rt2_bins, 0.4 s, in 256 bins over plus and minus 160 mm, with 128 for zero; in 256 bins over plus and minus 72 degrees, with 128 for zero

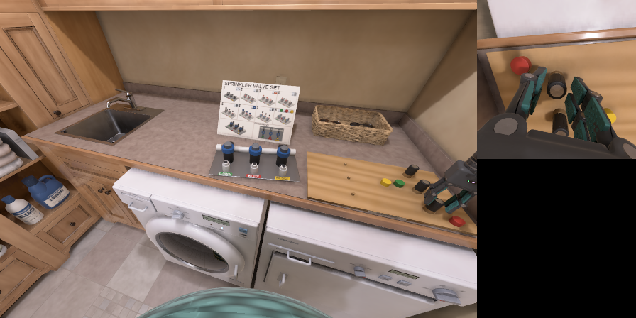R 558 -638 68, 0 1 -100, 53 85 1, 43. Base. Camera 135 7 558, 76 7 -65, 10 -100 0

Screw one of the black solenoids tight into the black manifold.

0 128 128 127 127 128 128 248 128 128 128
